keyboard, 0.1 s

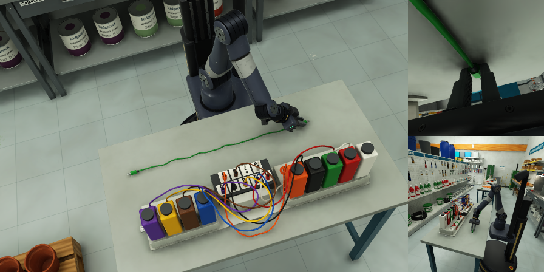R 263 1425 973, 68 71 19, -27 0 96, 15. Base. Camera 1443, -8 83 54, 100 10 0

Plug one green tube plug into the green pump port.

> a1 r6 s1 x15
